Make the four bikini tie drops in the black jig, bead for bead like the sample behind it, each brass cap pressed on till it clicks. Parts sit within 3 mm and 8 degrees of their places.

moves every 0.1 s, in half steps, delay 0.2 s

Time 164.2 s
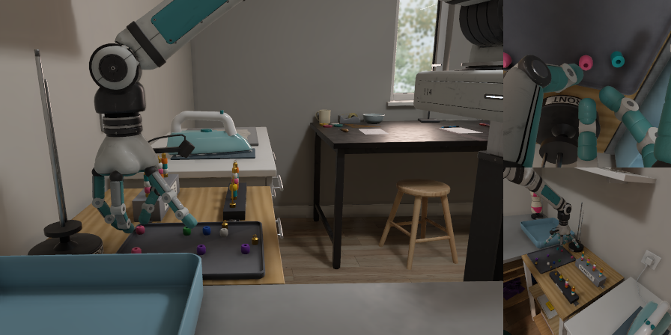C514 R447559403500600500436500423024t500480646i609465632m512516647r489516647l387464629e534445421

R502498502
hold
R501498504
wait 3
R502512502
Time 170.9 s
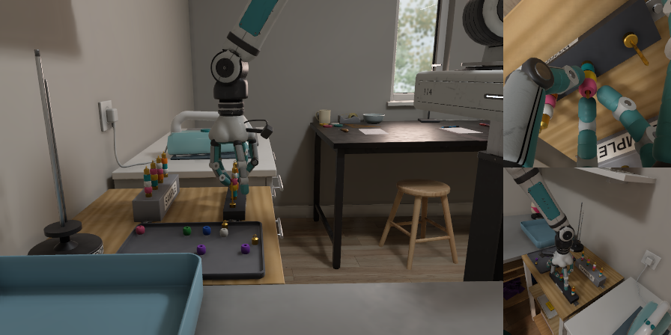C514 R487559466500600500400500500020t500482646i590471645m511514646r490514647l411471645e549417452

R510468459500528500500t500501500i517494488m500499500r500499500l482494487
R517478432500544500500t500502499i512496491r501498499l488496491
R521490410500560500500t500505498i505498496m498497498r503496498l496499497
R524496399500570500500t500501500i503499497m499499500r501499500l498499498
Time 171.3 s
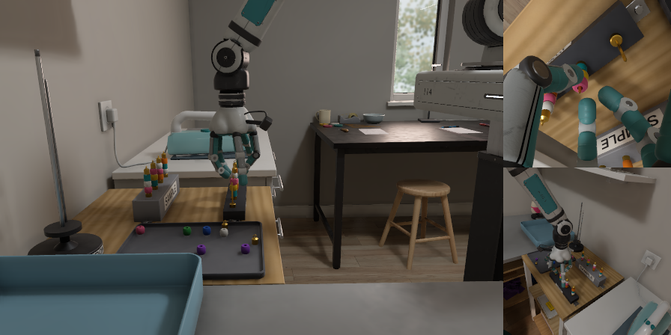C514 R488553462500600500401500511022t500481646i605466636m511515646r489516647l394466635e553413449

R524498395498574500500t500501499i500500499m499499499r501499499l499500499
R524498395498574500500t500504498i497501503m498497498r502497498l502500502
R526500395498574500500t500498501i501499499m501501501r499501501l499500499
R525512403498568500500t500500501i501500500m499500500r500500501l500500499
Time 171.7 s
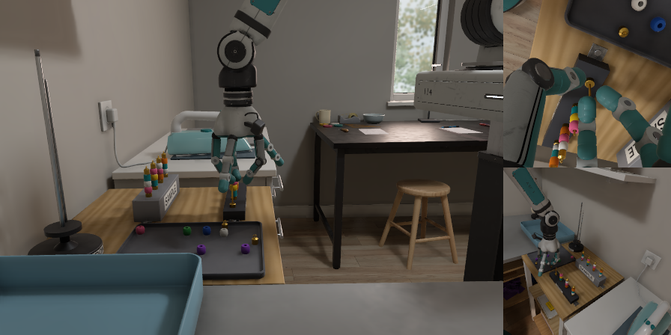C514 R492552440500600500418500557017t500484645i611464630m510514646r490513646l388464630e555409439

R520526416500560500500t500503499i498501501m498498499r502498499l502501502
R514530440500546500500t500498501i502499498m500501501r499501501l498499498
R509528463498528500500t500497501
R505516485498514502500
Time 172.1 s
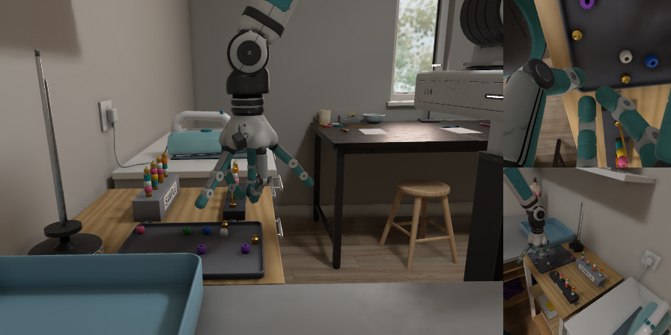C514 R497555419500600501456499590014t500485645i610464631m509513645r491513646l389464631e556409428

R505506497t500499501
hold
hold
hold
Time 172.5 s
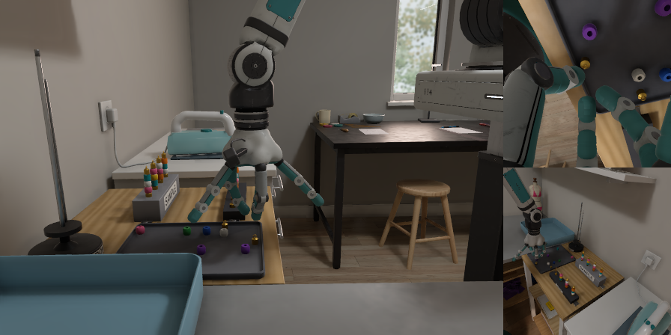C514 R499560414500600500469500595018t500483646i613463629m510514646r490514647l387463629e554412425

hold
hold
R499498504
hold
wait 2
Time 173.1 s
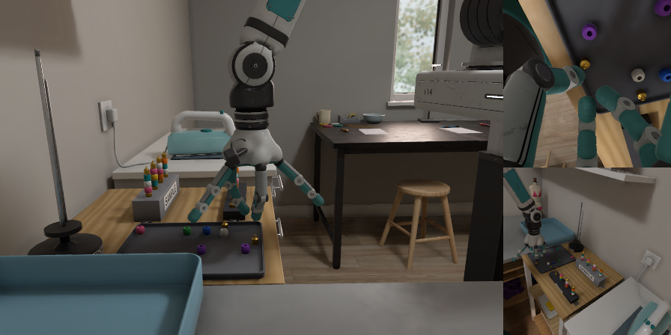C514 R498560414500600500469500595018t500483647i613463629m510514646r490514647l387463629e554412425

R502514502
R502530502
R502542502
R504546503
R504540503
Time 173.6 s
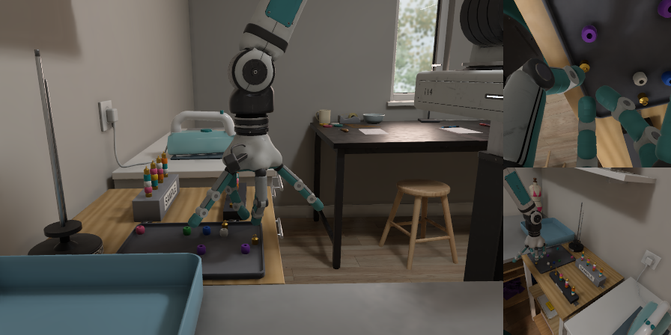C514 R498563414500600500469500595018t500483647i613463629m510514646r490514647l387463629e552414425

R502528502t500502500m500499500r501499500
R502516502t500505500m498496500r503496500
R502510500t500506500
Rm497496500r503496500
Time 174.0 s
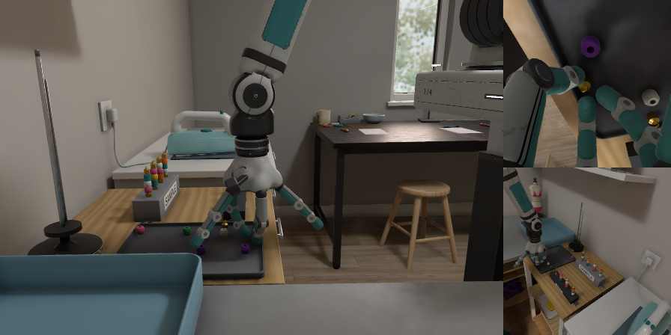C514 R499572414500600500469500595018t500483647i613463629m510514646r490514647l387463629e547420424

Rt500503499i499501501m499498499r502498499l501500501
Rt500504497i497502503m498498498r503496497l505502505
Ri495502505l506502505
R502500502t500505498i494502505m498497499r503495498l506502505
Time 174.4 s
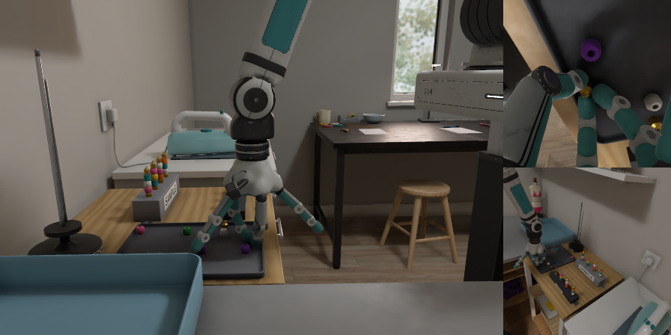C514 R499573414500600500469500595010t500488647i613463629m508510647r492511647l387463629e546420424

Rt500505498i494502505m498498499l505502504
R501498504i495501504r503496498l506502505
R500488512500494500500i495501504l506502505
R497474524500484500500
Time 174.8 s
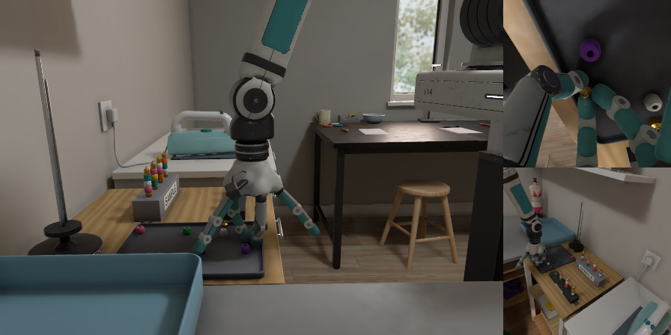C514 R499573414500600500469500595008t500488647i607465634m507509646r492511647l393465634e546420424

R492448543500470500500i499500501r503495497l501500501
R488426563500458500500i502500499l499500499
R484416582500446500500l498499498
R482418594500436498500
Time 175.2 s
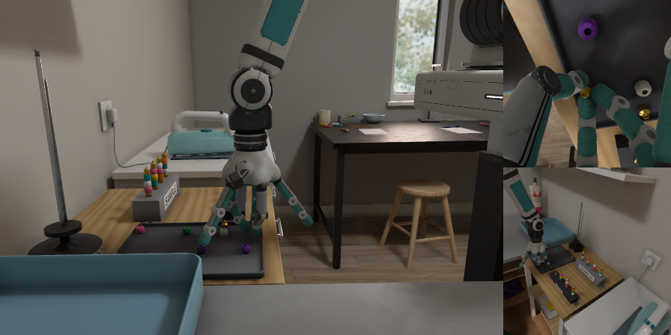C514 R497567419500600500457500590008t500488647i602466638m507509646r492511647l399467639e549417427

R479438600500432498500
R479460600500432500500
R479480600500430500500
R479492598502432500500
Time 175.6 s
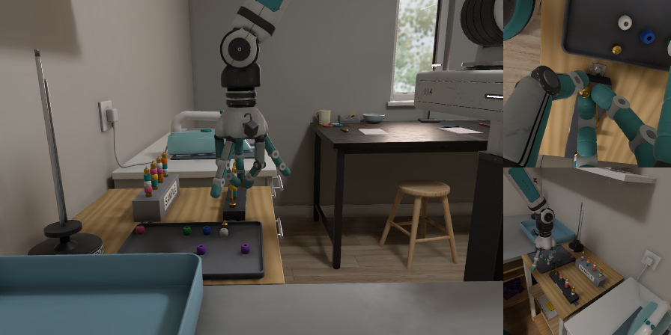C514 R494552435500600500426500567008t500488647i604466637m507509646r492511647l401468640e556408438

R483500586502440500500
R486500571500450500500
R491498549500464500500
R494498529502478500500
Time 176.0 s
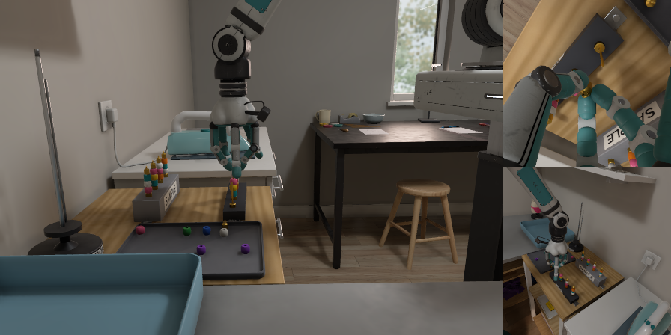C514 R488549459500600500402500518008t500488647i604466637m507509646r492511647l401468641e556410448

R499498514
R501498504
hold
hold
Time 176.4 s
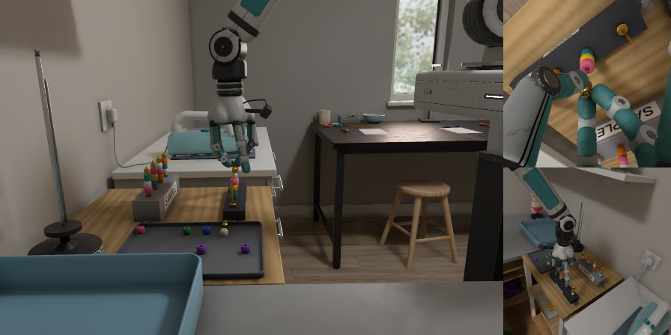C514 R487549466500600500400500500008t500488647i604466637m507509646r492511647l401468641e555411451

Ri499500500m498499500r504495497l495499496
hold
R502498498i498500501m498499499
Ri495501503
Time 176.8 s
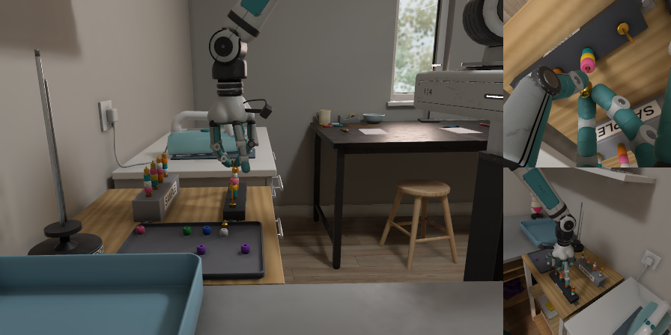C514 R487549466500600500400500500008t500488647i604467637m507509646r492511647l401468641e555411451

R502498498
hold
hold
R502508500
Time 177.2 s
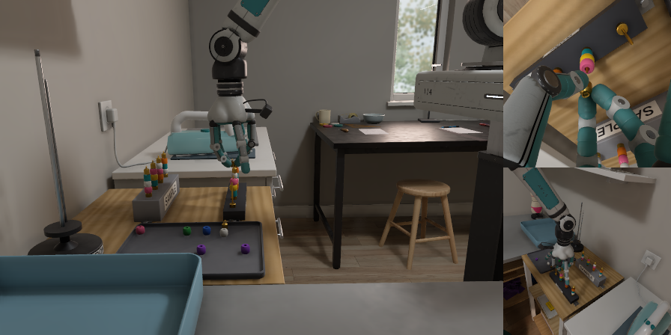C514 R487549466500600500400500500008t500488647i601467639m507510646r492511647l401468641e555411451

R502518498
R502522498
R500518500
R502516500
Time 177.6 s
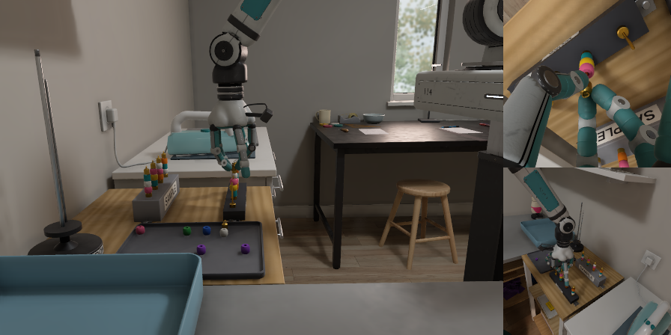C514 R487551466500600500400500500008t500488647i598468640m507510646r492511647l401468641e554412451

R502512500t500504498m499499499r503496497l496498497
R502508500t500501499m499500500r501498499l498499499
R502506500t500499500m500501500r500501500l500501500
Rr500501500l501501501
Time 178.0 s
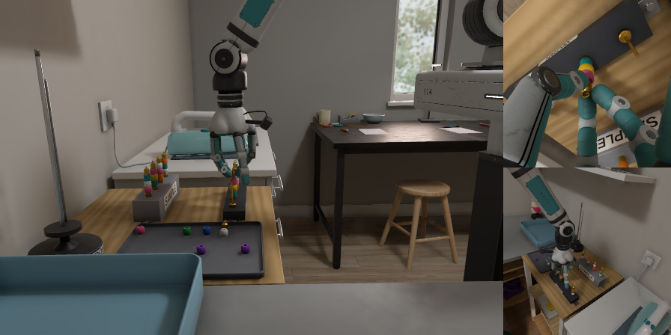C514 R487555466500600500400500500009t500488647i598468640m507510646r492511647l401468640e552414452

Rt500499500m501501500r499501500
Rt500499500m501501500r499501500l501500501
Rt500497500m502503500r498503500l501500500
Rt500499500m500501500r499500500
R502496502t500497500i506498496m502502500r499501500l493497495
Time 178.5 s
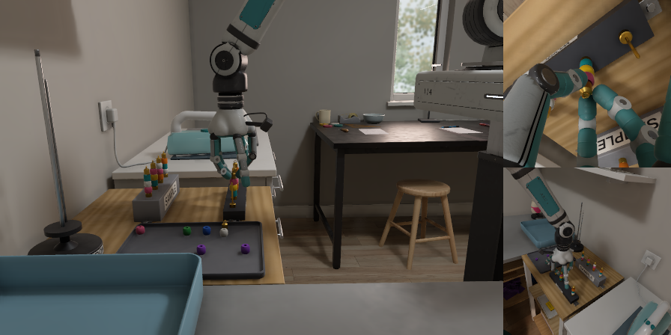C514 R487556466500600500400500500012t500486647i598468640m508511646r491512647l401468641e551415452

R504494503i510497493l489496492
R504490503i511497492l489496492
R502490500i508498493
R502492500i505498495l496499496
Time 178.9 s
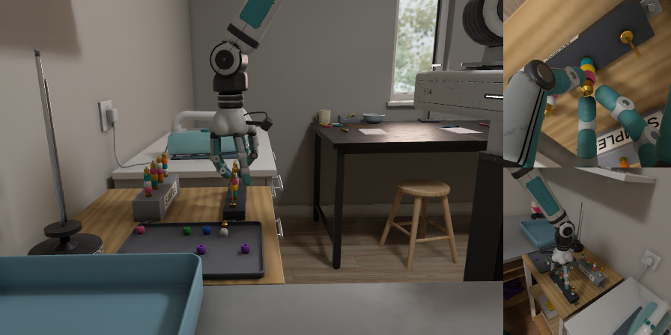C514 R487555466500600500400500500017t500483647i605466635m510513646r490514647l394466636e551415452

Ri503499497l496499496
hold
Rt500502500i502500499r501498500l495498496
Rt500505499m497497500r503495499
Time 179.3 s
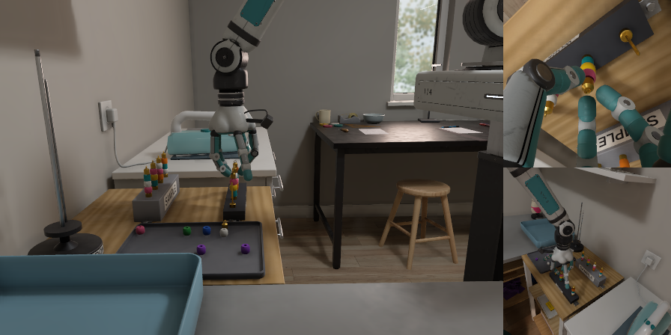C514 R487554466500600500400500500018t500483647i612464630m510513646r490514647l392465633e552414452

Rt500506499r504495499
Rt500505500m497496500r504495500
Rt500504500m497496500r503496500
Rt500504501m497496500r503496500
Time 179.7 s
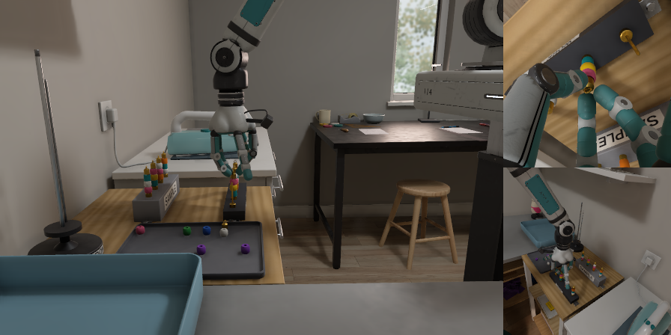C514 R487554466500600500400500500009t500488646i613464629m508511647r493510647l388463630e552414452

Rt500499500m496495499r500500499
Rt500506496i499500501m496495496r505495496l501501501
Ri498500502r505495496l503501503
R502504500t500508497i497501502m496496497r506494497l504501504
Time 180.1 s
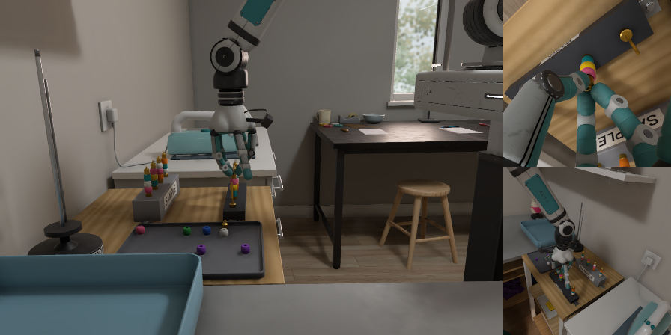C514 R487554466500600500400500500005t500489647i613464629m507508648r493508647l387463629e552414452

R504512499t500504499i497501502l504501504
R506518499i498501502m495497498l502501502
R506524499i497501502m495496497l500500499
R506524499t500503498l499500499
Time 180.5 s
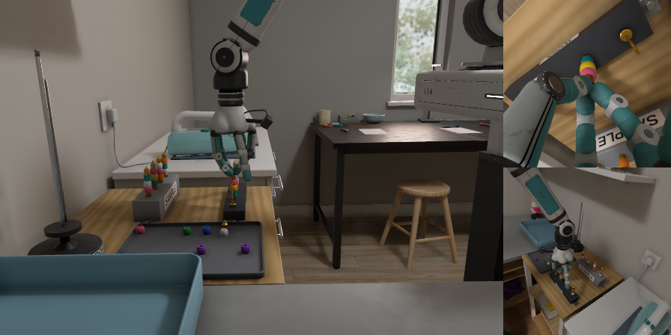C514 R487554466500600500400500500000t500494645i609465632m507507647r494506647l391464633e552414452

hold
R508522500
hold
hold
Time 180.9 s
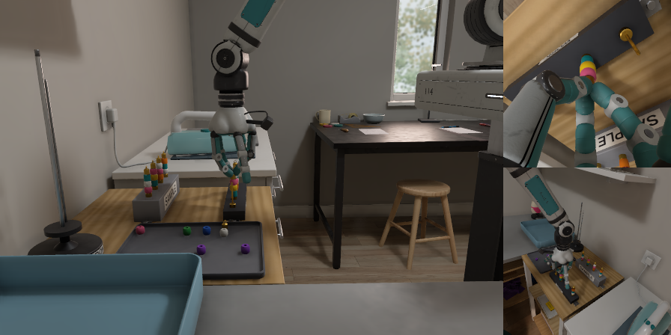C514 R487555466499600500400499500000t500494645i606466634m507507646r494505647l393465634e552414452

R509526498
R509530498
R511530498
hold
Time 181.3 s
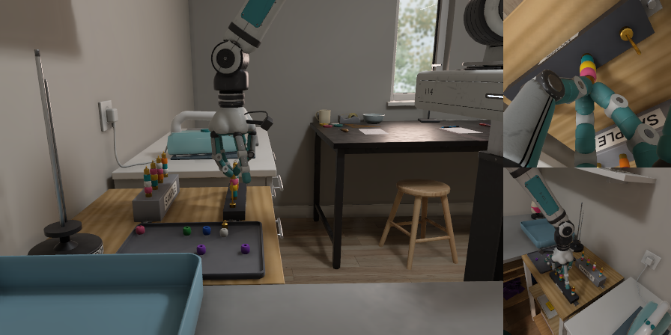C514 R487555466499600500400499500000t500494644i607466634m507507646r494505647l393465634e552414452

hold
R507512497m496497498
R502494498m497497499r504497498l498499498
R500486500t500501499m499499499r501499499l499500499
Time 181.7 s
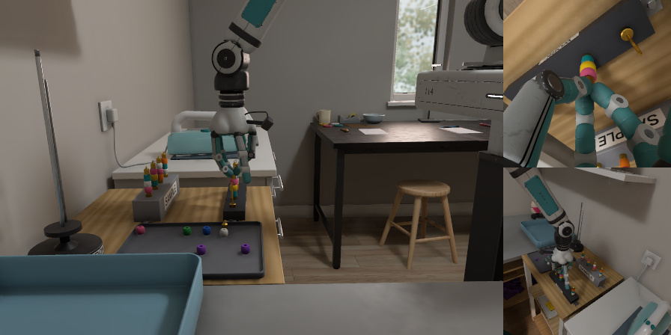C514 R487555466499600500400499500000t500494644i607466634m507507646r494505647l393465634e552414452

R500482500t500500499m500500499r499500500l499500500
Rt500496500i502499499m502503500r497505500l497499498
R502494500t500492501i504499497m503506500r496508500l495498496
R502498500t500490502i504498497m504508501r496509500l495498496
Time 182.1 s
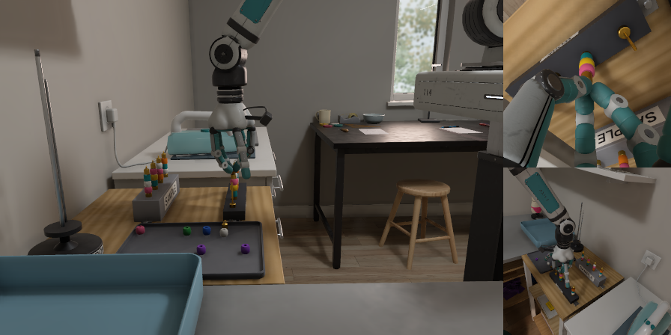C514 R487552466500600500400500500001t500493644i607466634m507507646r493505647l394466635e553413451

Rt500492502i503499497m503506501
Rt500498501i502499498m500501500r500502500l497499497
R502504500t500499500i502500499m499500500r500501500
R504512501m499500500
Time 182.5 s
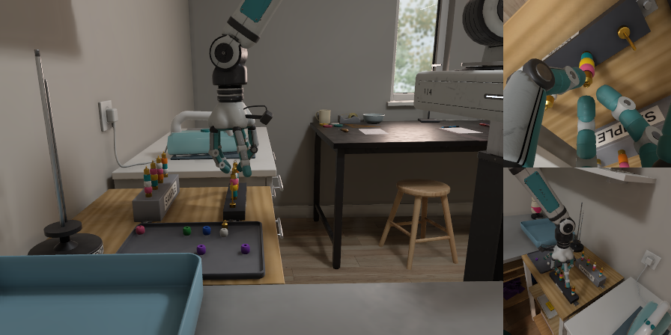C514 R487552466500600500400500500018t500483646i611464630m511514647r489513647l389464631e553413451

R504514501t500499500
R502508500
R502502500
R502500500
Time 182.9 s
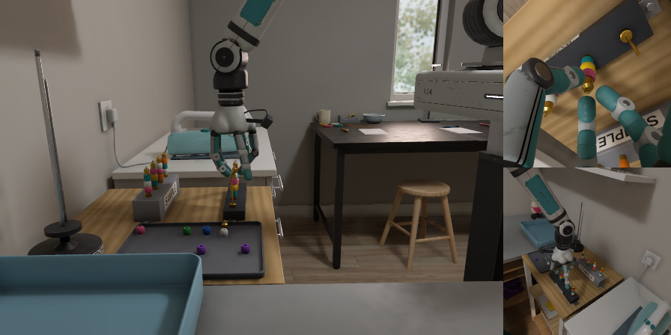C514 R487554466500600500400500500018t500483646i613464629m510514646r490514647l389464631e552414452

Rt500502500m499498500r502498500
Rt500504500m497496500r503496500
Rt500504500r503496500
Rt500504500m497496500r503496500
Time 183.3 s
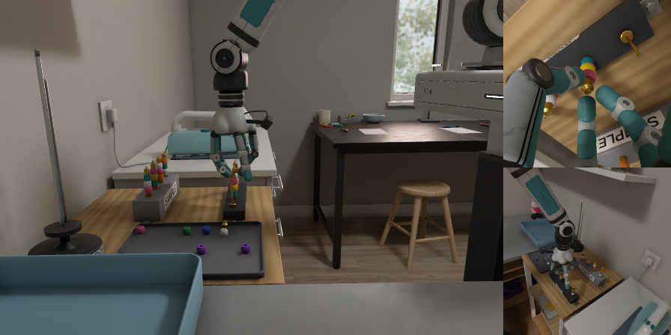C514 R487555466500600500400500500016t500484646i613464629m509513647r490513647l389464631e552414452

Rt500504501m497495500r503496500
Rt500504501m497495500r504496500
Rt500501499m499498499r502498499
Rt500504496i498500502m497497496r503496496l499500499
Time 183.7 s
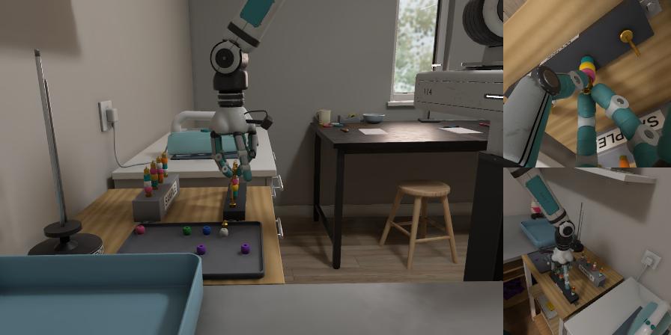C514 R487554466500600500400500500007t500488647i613464629m507509648r493509648l389464631e552414452

Rt500505496i495501504m496496496r504496496l502501501
Rt500506497i495501505m495495497r504495497l503501503
Ri495501504r504497498l503501502
Ri494502504r504496497
